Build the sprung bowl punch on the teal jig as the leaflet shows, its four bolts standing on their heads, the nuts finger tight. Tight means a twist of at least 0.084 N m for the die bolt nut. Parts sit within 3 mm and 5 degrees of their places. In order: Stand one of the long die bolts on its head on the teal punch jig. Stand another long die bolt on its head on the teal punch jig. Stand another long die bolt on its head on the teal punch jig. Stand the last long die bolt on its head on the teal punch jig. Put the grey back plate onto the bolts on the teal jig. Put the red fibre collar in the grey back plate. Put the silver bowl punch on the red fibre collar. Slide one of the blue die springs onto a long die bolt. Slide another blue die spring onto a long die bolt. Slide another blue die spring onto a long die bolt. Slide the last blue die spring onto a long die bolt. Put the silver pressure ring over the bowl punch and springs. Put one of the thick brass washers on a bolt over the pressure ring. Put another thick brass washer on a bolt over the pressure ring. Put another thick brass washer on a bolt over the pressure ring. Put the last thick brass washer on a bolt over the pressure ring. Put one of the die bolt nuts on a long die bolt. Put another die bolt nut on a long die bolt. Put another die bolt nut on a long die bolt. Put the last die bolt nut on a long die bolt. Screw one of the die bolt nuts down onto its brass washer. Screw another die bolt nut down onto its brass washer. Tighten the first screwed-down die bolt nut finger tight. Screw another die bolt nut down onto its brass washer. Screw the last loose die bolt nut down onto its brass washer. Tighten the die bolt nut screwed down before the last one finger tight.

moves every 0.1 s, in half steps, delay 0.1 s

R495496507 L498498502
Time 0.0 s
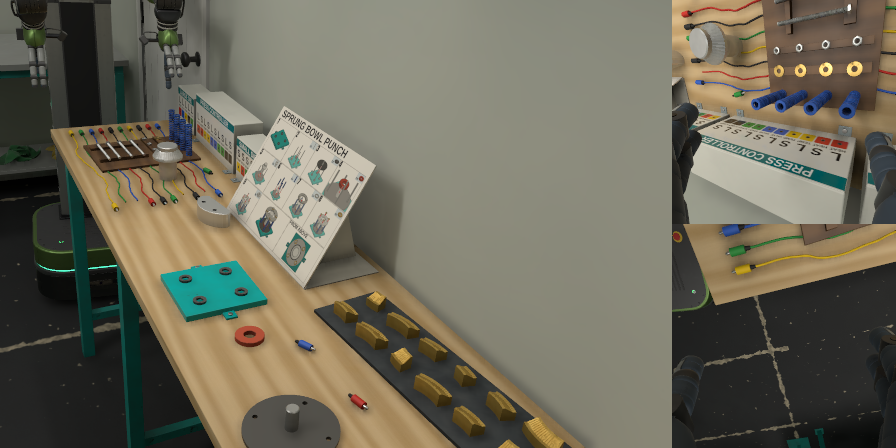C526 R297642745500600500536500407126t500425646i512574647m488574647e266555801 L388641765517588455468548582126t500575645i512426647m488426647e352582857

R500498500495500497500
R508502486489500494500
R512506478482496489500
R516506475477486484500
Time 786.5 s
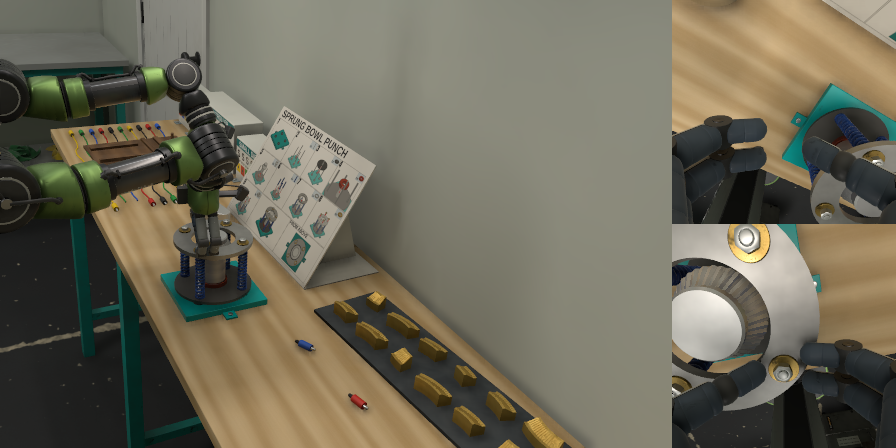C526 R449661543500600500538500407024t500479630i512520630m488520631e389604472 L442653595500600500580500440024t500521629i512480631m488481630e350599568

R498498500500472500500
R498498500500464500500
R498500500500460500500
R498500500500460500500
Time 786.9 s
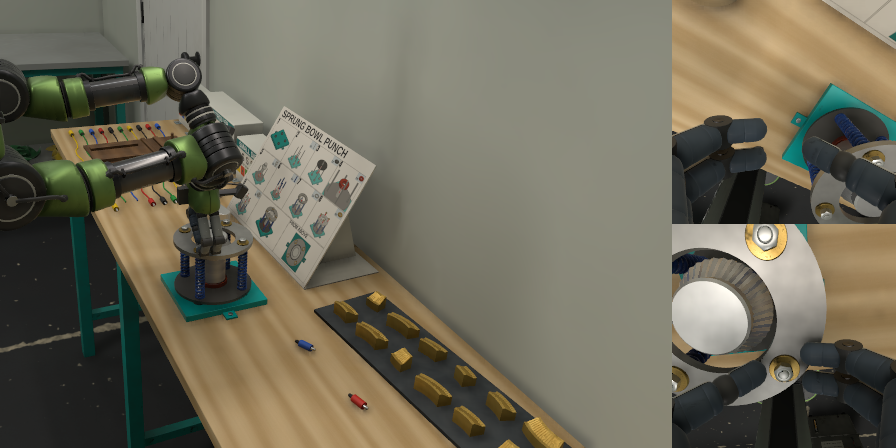C526 R449661543501600500553500415024t500479630i512520630m488520631e391603474 L442653595500600500580500440024t500521629i512480631m488481630e350599568

R496498501500466500500
R496498499500476502500
R498498500500486500500
R498498498
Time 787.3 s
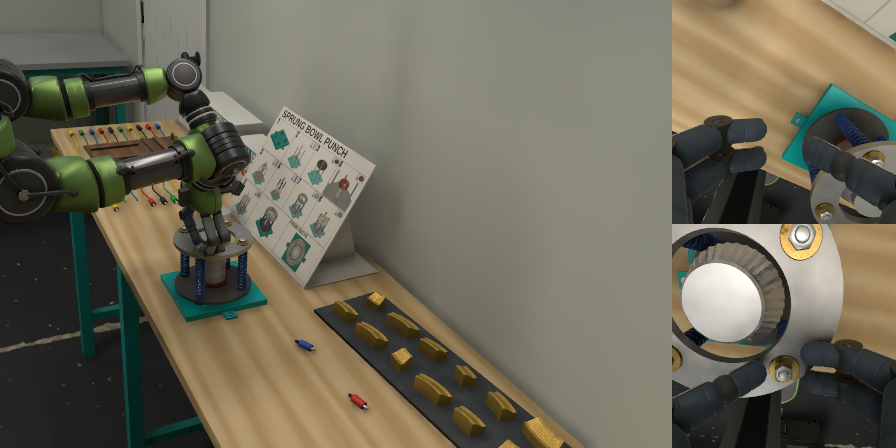C526 R449661544500600500567500426024t500479630i512520630m488520631e394602476 L442653595500600500580500440024t500521629i512480631m488481630e350599568

hold
hold
hold
Rt500504500i500496500m500496500
Rt500505500i500495500m500495500
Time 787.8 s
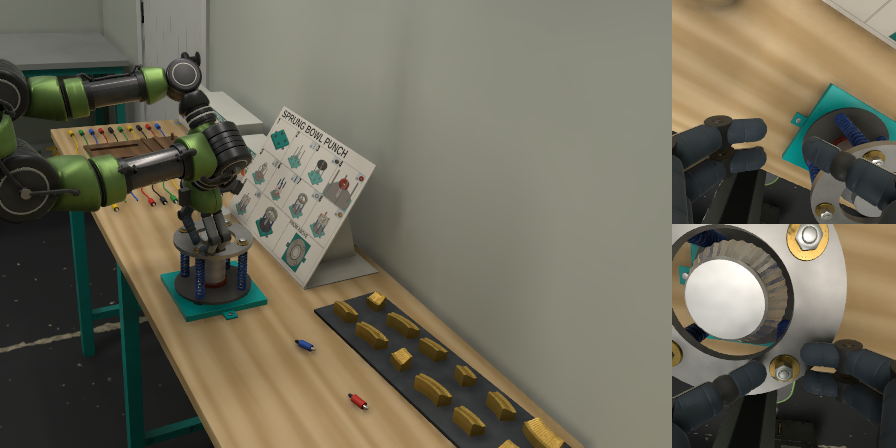C526 R449661544501600500569500427024t500479629i512520630m488520631e393602476 L442653595500600500580500440024t500521629i512480631m488481630e350599568

Rt500505500i500495500m500495500
Rt500505500i500495500m500495500
Rt500505500i500495500m500495500
Rt500505500i500495500m500495500
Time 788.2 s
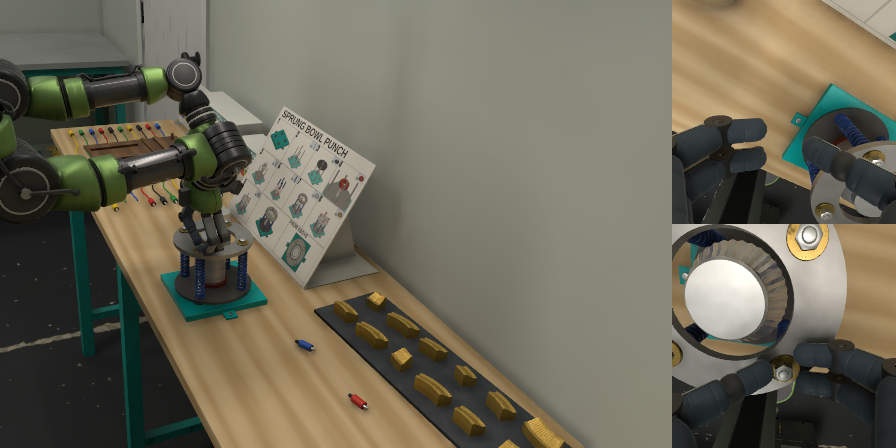C526 R449661544501600500569500427012t500485629i512514631m488514631e393602476 L442653595500600500580500440024t500521629i512480631m488481630e350599568

Rt500501500i500495500m500495500
Ri500495500m500500499
R500500498t500500499i500495500m500500499
Rt500501499i500500499m500499499
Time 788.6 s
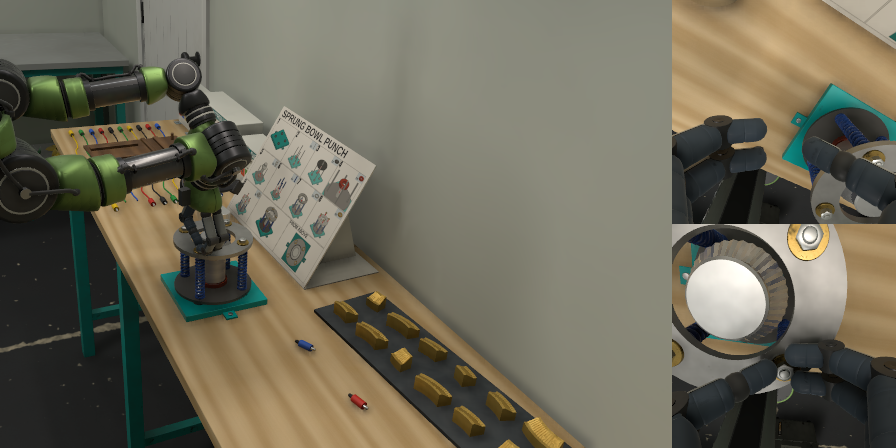C526 R449661544501600500569500427007t500486630i512508631m488512631e394602476 L442653595500600500580500440024t500521629i512480631m488481630e350599568

Rt500505498i500499499m500496499
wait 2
R500498498
Rm500496498
hold
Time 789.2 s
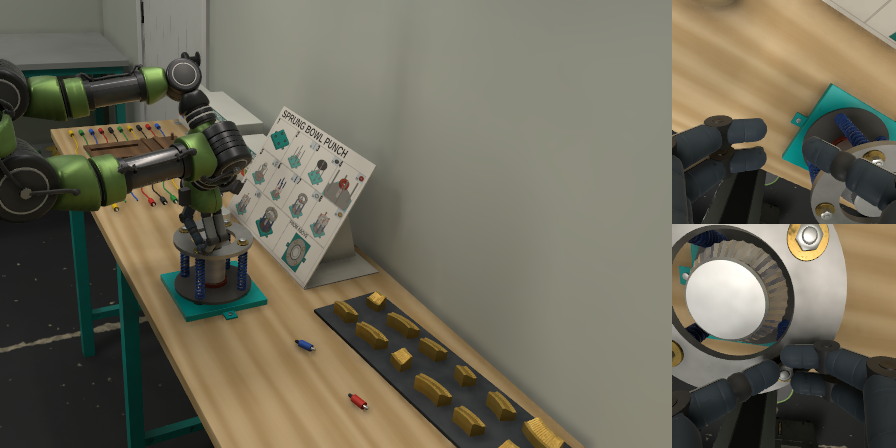C526 R449661544501600500569500427003t500489629i512506630m488511631e394602476 L442653595500600500580500440024t500521629i512480631m488481630e350599568

R498498498m500496498
Rt500502499
Rt500503499i500499499m500496498
Ri500498499m500495498
Rt500504498
Ri500498499m500494497
R498500498500506500500t500505497i500498499m500493497
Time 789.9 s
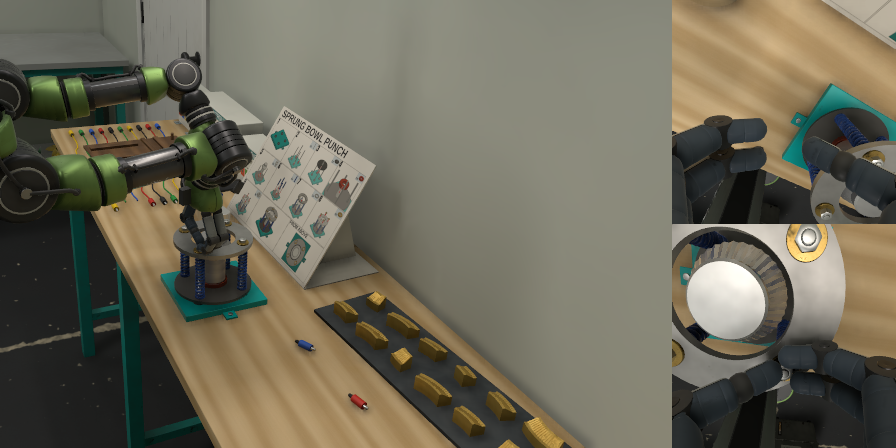C526 R449661544501600500569500427001t500490628i512505629m488511631e394602476 L442653595500600500580500440024t500521629i512480631m488481630e350599568

R499500496500534500500i500498499
R499502494500566500500t500506496m500492496
R499502494500592500500i500498499
R499502494500596500500t500507496m500491495
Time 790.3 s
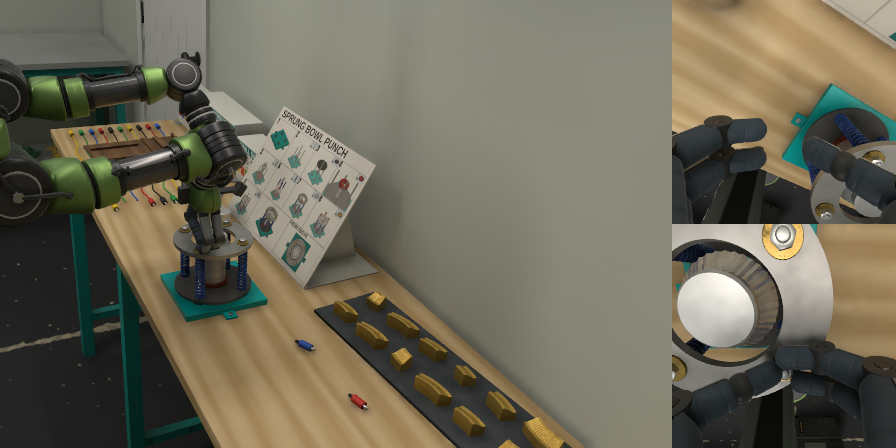C526 R449661543500600499544499410000t500490628i512503628m488512632e390603473 L442653595500600500580500440024t500521629i512480631m488481630e350599568

R499502494502570500500i500498499m500490495
R501500496502538500500m500490494
Rt500508495i500498499m500490494
Rt500509495m500489494
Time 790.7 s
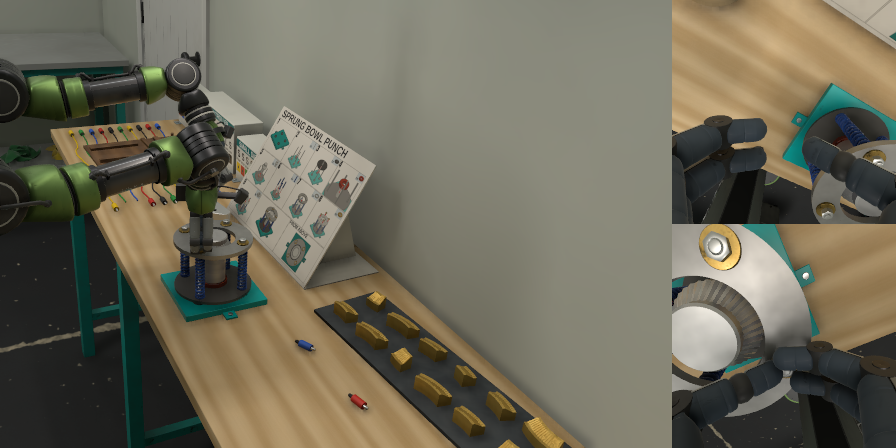C526 R449661543500600500515500401000t500490628i512501627m488511631e385605470 L442653595500600500580500440024t500521629i512480631m488481630e350599568

Ri500498499
Ri500498499
Rt500505497i500499499m500494497
Rt500500499i500501500m500499500
Rt500498500i500502500m500502500
Rt500497500i500504500m500503500
Rt500496500i500505500m500505500
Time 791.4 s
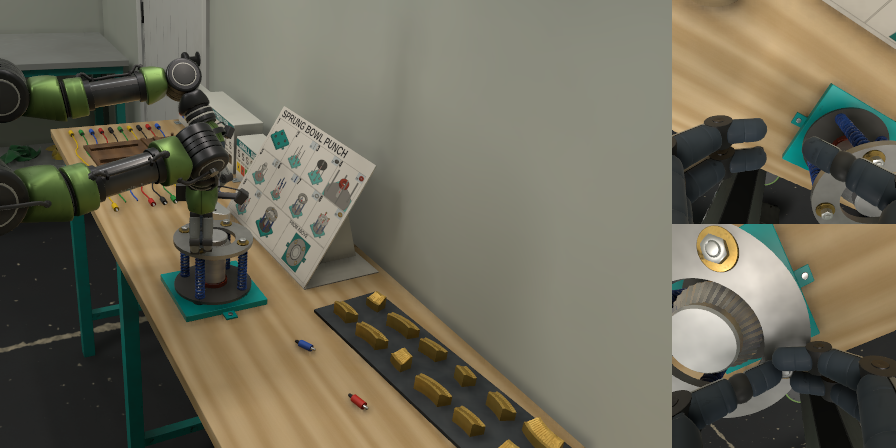C526 R449661543500600500514500401000t500489628i512502627m488512631e385605470 L442653595500600500580500440024t500521629i512480631m488481630e350599568

Rt500491501i500513502m500508500
Rt500489501i500514502m500507499
Rt500494501i500512503
Ri500507502
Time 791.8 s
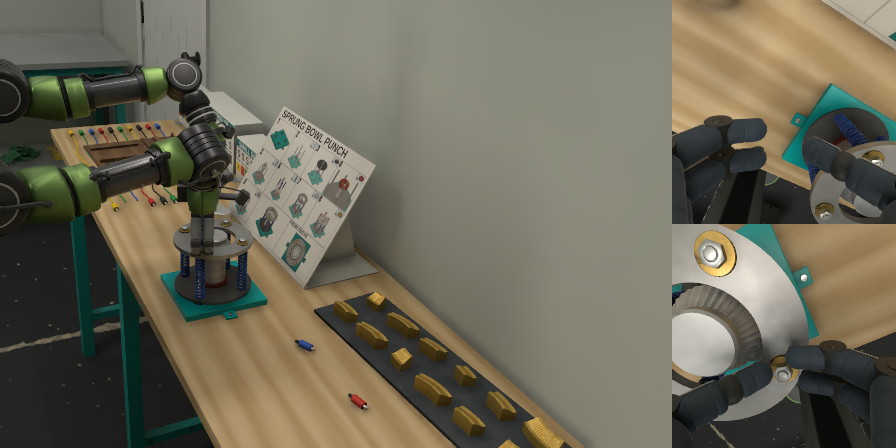C526 R449661543500600500514500401020t500480629i512514629m488519631e385605469 L442653595500600500580500440024t500521629i512480631m488481630e350599568

hold
Ri500502501
hold
hold
R498500498500492500500m500499500
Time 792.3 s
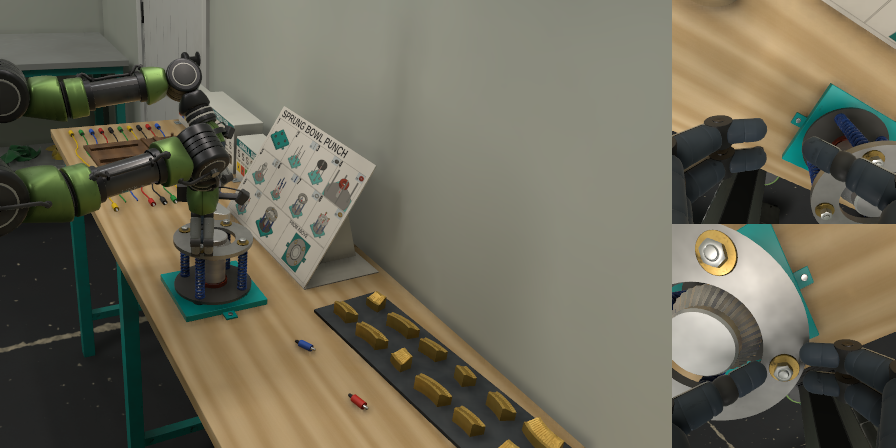C526 R449661543500600500514500401024t500479629i512519631m488521631e385605469 L442653595500600500580500440024t500521629i512480631m488481630e350599568

R498498498500482500500
R498498500500470500500
R498498502500460500500
R498498502500448500500
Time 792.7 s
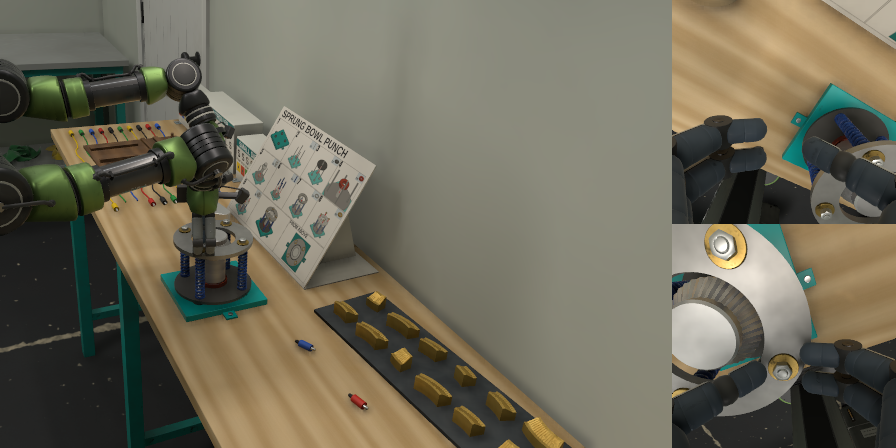C526 R449661543500600500529500404023t500479629i512519631m488520630e387604471 L442653595500600500580500440024t500521629i512480631m488481630e350599568

R498500502500442500500
R498498502500444500500
R498498500500452500500
R496498501500462500500
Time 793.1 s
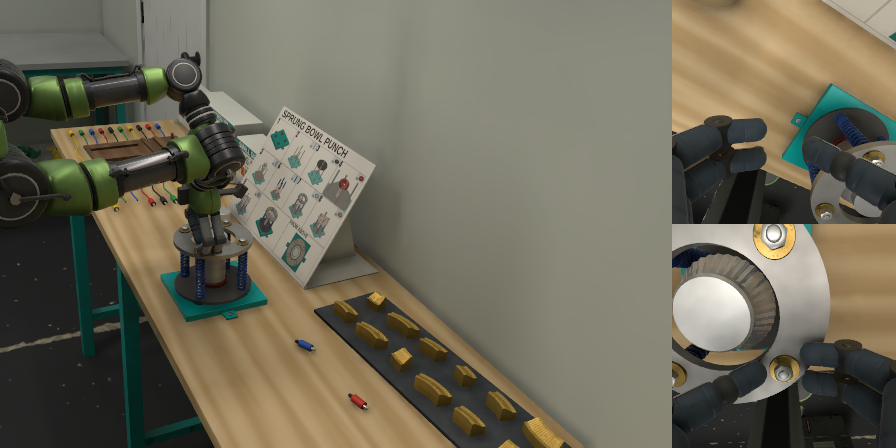C526 R449661544500600500558500418023t500479629i512519631m488520630e392602474 L442653595500600500580500440024t500521629i512480631m488481630e350599568

R496498501500474500500
R498498500500484500500
hold
hold
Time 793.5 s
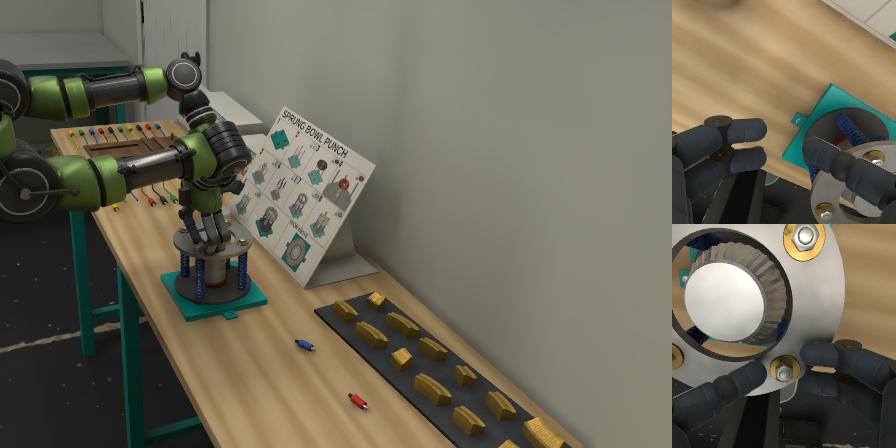C526 R449661544500600500567500426023t500479629i512519631m488520630e394602476 L442653595500600500580500440024t500521629i512480631m488481630e350599568

hold
Rt500503501i500496500m500496500
Rt500504501i500495500m500495500
Rt500505500i500495500m500495500
Rt500505500i500495500m500495500
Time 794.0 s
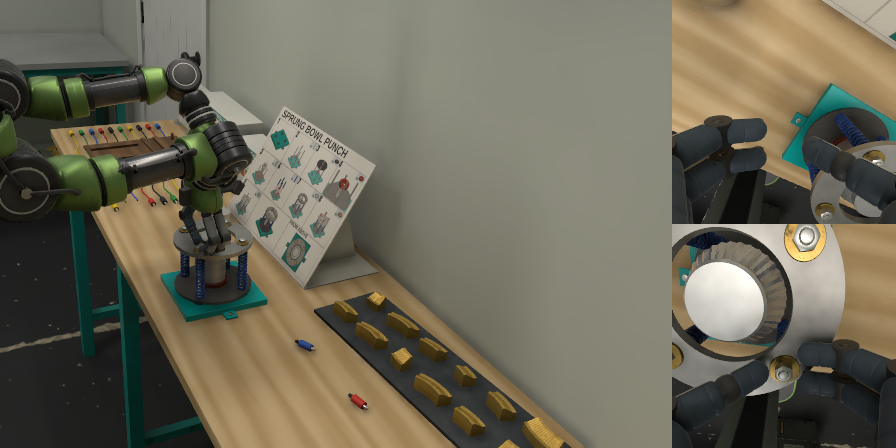C526 R449661544500600500568500426017t500482630i512516631m488516631e394602476 L442653595500600500580500440024t500521629i512480631m488481630e350599568

Rt500505500i500495500m500495500
Rt500505500i500495500m500495500
Rt500505500i500495500m500495500
Rt500500499i500495500m500500499
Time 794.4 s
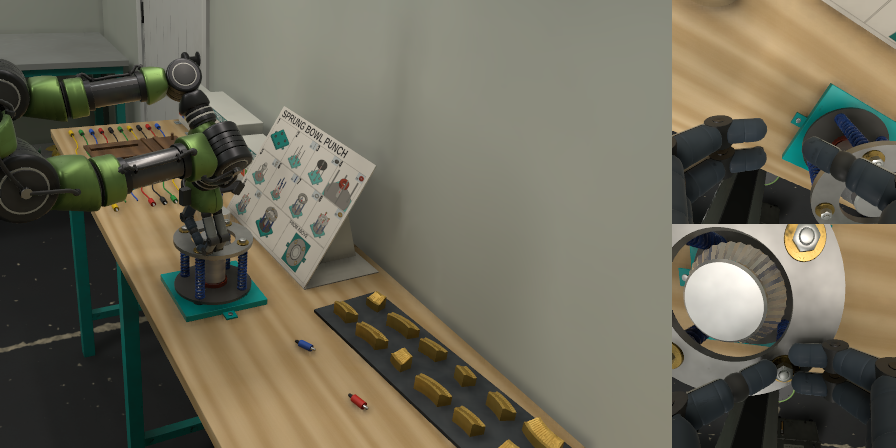C526 R449661544500600500567500426007t500487630i512510631m488512631e394602476 L442653595500600500580500440024t500521629i512480631m488481630e350599568

Ri500495500
R498500498t500504497i500498498m500497498
Rt500505498m500496499
Ri500500499
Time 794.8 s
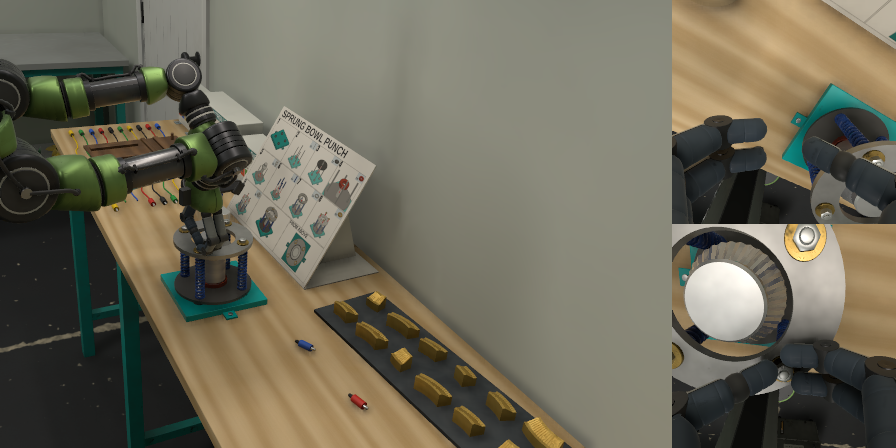C526 R449661544500600500567500426003t500489628i512506630m488511630e394602476 L442653595500600500580500440024t500521629i512480631m488481630e350599568

Rm500496499
hold
Rt500502499
Rt500503499
hold
R497502496500518500500t500504498i500499499m500495497
R499502494500552500500
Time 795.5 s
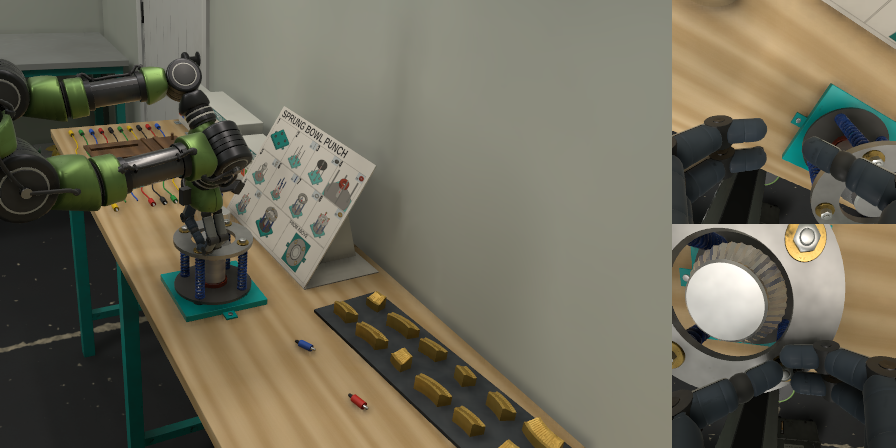C526 R449661544500600500566500425001t500491628i512506629m488512631e393602476 L442653595500600500580500440024t500521629i512480631m488481630e350599568

R499502494500582500500t500505498i500498499m500493497
R501500492500598500500
R499500494500584500500t500506497i500498499m500492496
R499502494502554500500
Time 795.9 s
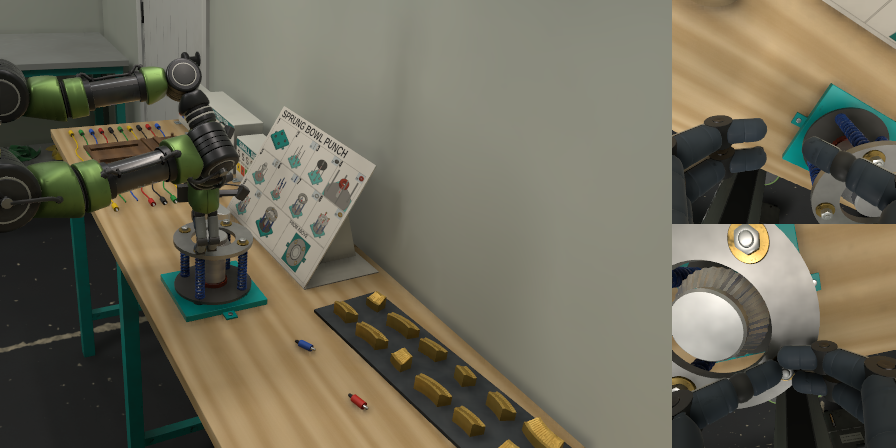C526 R449661543499600499523499403001t500490629i512504628m488512631e387604471 L442653595500600500580500440024t500521629i512480631m488481630e350599568

Rt500508495i500498499m500491495
Ri500498499
Rt500508495i500498499m500490495
Rt500509495i500498499
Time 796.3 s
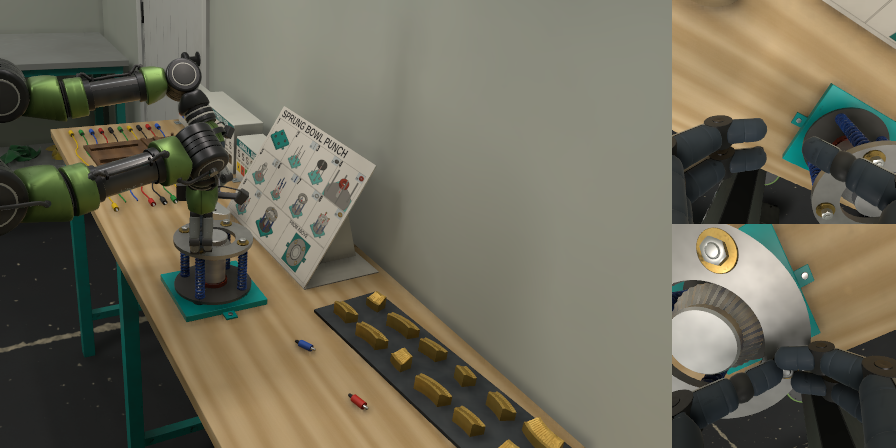C526 R449661543500600500513500401000t500491628i512502627m488512631e385605469 L442653595500600500580500440024t500521629i512480631m488481630e350599568

Rt500507496m500492496
Rt500502499i500501500m500497499
Rt500499500m500501500
Rt500498500i500503500m500502500
Rt500496500i500504500m500504500
R500500498t500495500i500505500m500505500
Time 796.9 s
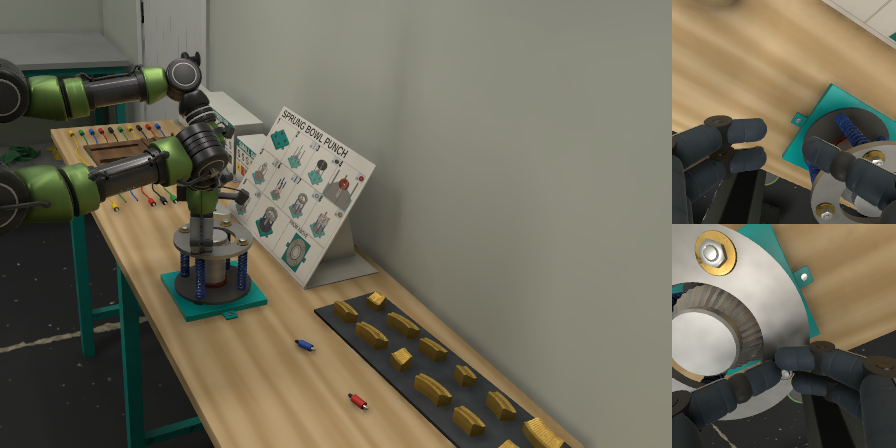C526 R449661543500600500513500401003t500489628i512504627m488513631e385605469 L442653595500600500580500440024t500521629i512480631m488481630e350599568

Rt500489501i500514502m500508500
Rt500490501i500513503m500505500
Rt500495501i500511503
hold
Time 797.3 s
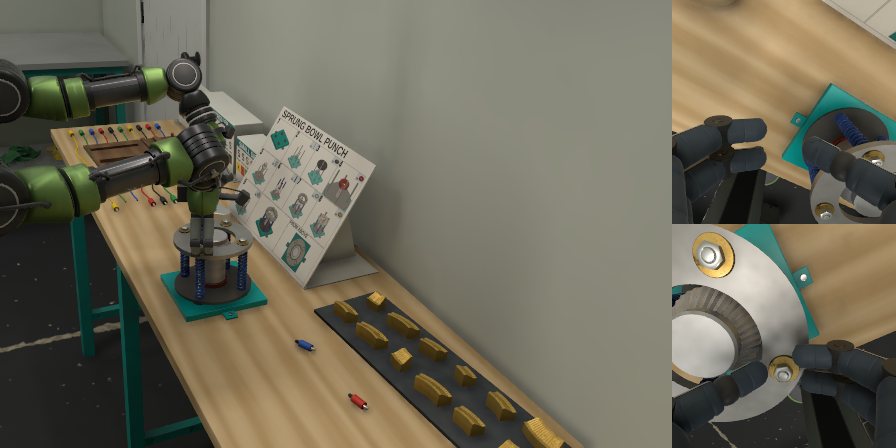C526 R449661543500600500513500401023t500478629i512517630m488520631e385605469 L442653595500600500580500440024t500521629i512480631m488481630e350599568

Rm500500499
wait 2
R498478498 L501498494
R500460500 L503498491500502500500
R513454506500488498500
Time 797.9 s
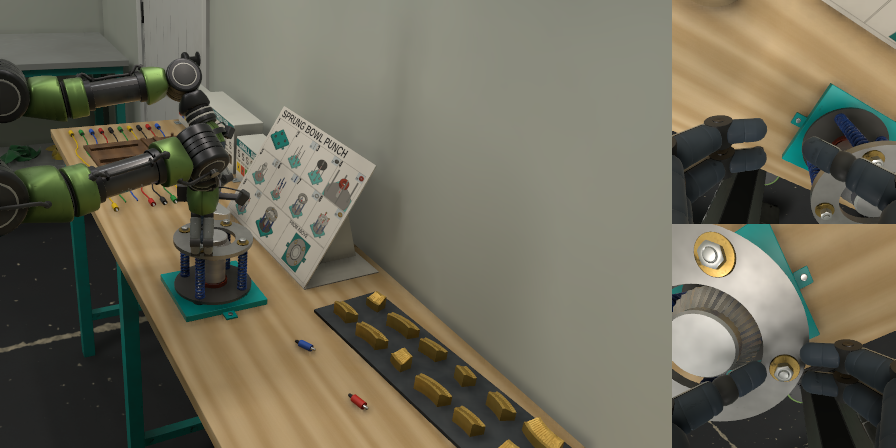C526 R449659543500600500513500401024t500479629i512519630m488519630e385605469 L442653594500600500580500440024t500521629i512480631m488481630e350599568

R529462515500474498500
R545478527500458500500
R557490535500446500500
R564496540500440500500
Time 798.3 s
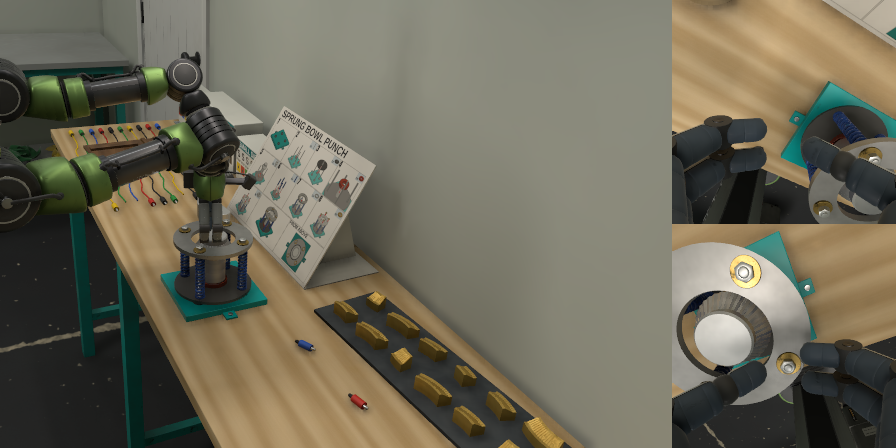C526 R454654546500600500529500404024t500479629i512520630m488519630e394602476 L443653594500600500580500439024t500521629i512480631m488481630e350599568

R563498538500440500500 L498498498
R554498533500448500500
R543502527500458500500
R527512518500472500500
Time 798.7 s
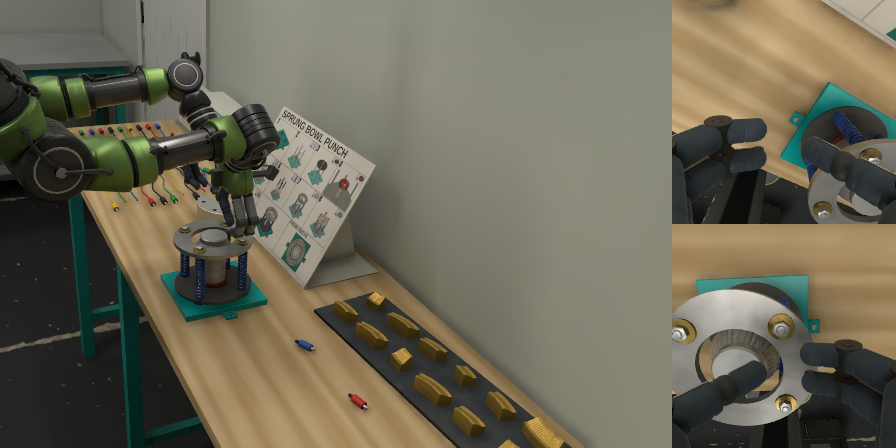C526 R465654552500600500559500419024t500479629i512520630m488519630e408592486 L443653594500600500580500439024t500521629i512480631m488481630e350599567

R514524510500482500500
R504522501
hold
R498502498
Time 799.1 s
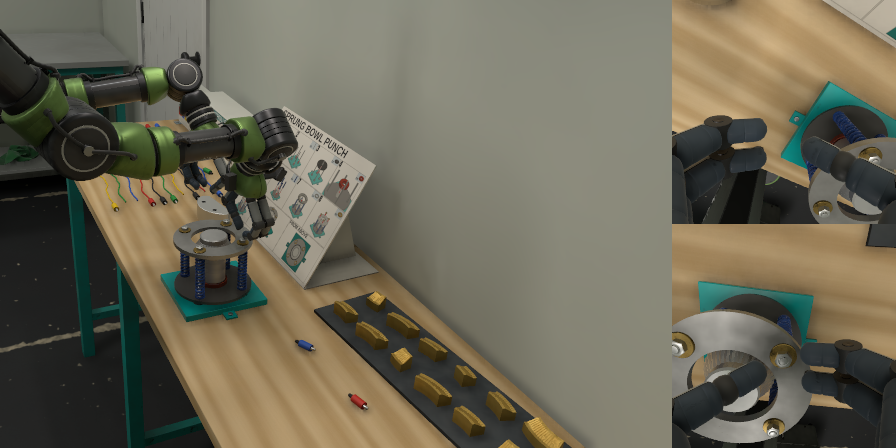C526 R468658554500600500567500426024t500479629i512520630m488519630e412589489 L443653594500600500580500439024t500521629i512480631m488481630e350599567

hold
hold
R498500500500492500500
R498500500500482500500
R498500500500468500500
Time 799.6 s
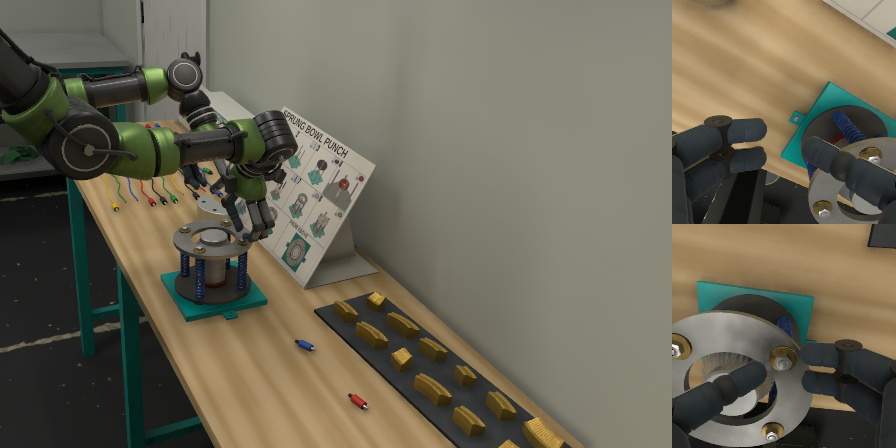C526 R468658554500600500569500427024t500479629i512520630m488519630e412588489 L443653594500600500580500439024t500521629i512480631m488481630e350599567

R496502501500456500500
R496504501500444500500
R494504501500440500500
R494502499500444500500
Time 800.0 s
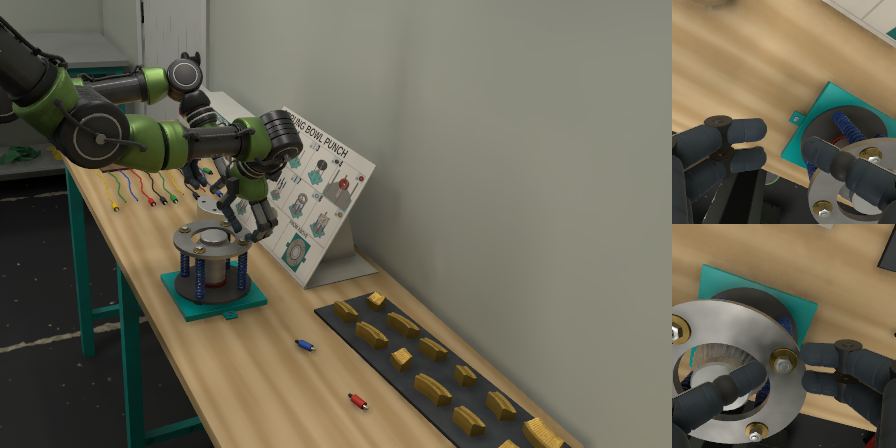C526 R468659555500600500585500448024t500479629i512520630m488519630e417583494 L443653594500600500580500439024t500521629i512480631m488481630e350599567

R496502499500454500500
R496508499500468500500
R498512498500480500500
R497512496
